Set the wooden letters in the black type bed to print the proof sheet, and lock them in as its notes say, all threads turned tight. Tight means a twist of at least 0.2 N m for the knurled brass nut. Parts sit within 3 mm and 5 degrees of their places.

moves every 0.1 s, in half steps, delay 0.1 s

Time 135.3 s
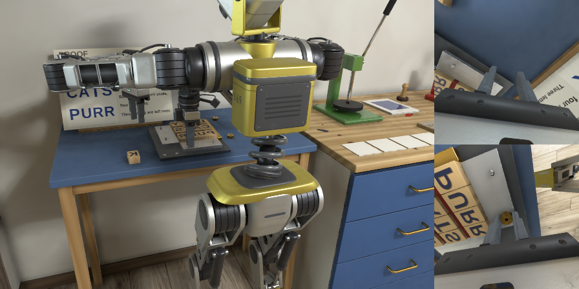C523 R479614511500600500524500403024e532537554 L430605541500600500432500574042e399549476

R499504499500564500500
R499504499500594500500
R499504499500612500500
R499504499500620500500
R499504499500622500500
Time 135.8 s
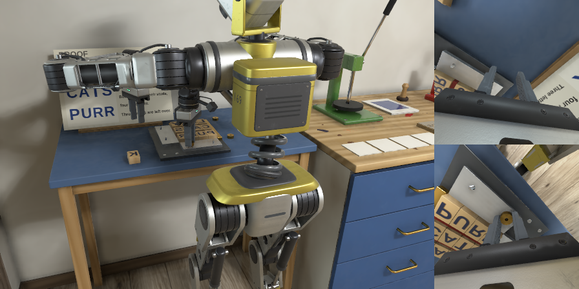C523 R479614511500600500453500412024e532537554 L430605541500600500432500574042e399549476

R499504499500624500500
R499504499500624500500
R499504499500622500500
R499504499500622500500
R499504499501622499500
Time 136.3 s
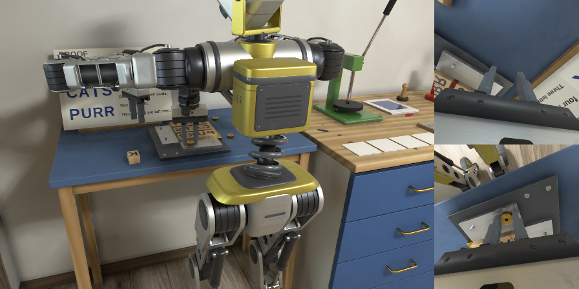C523 R479614511500600500400500504024e532536554 L430605541500600500432500574042e399549476

R499504499501624499500e496488496
R499504499501624501500
R497504497501622501500
R496502498500622500500
R497502500500622500500
